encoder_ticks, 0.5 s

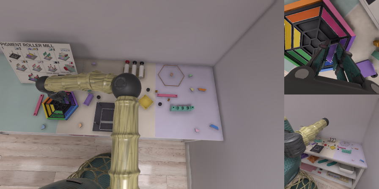R joints 96 -6 67 90 -83 -66 55, 587 312 56, -1 0 -100, 63 -78 -1, 18. Torso joints 687. Base. Camera 367 -207 1000, 36 2 -93, 19 -98 5
3141,1978,2811,3076,1101,1294,2675,18,687,0,0,2048

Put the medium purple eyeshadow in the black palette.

3141,1979,2810,3077,1100,1295,2677,8,686,0,0,2048
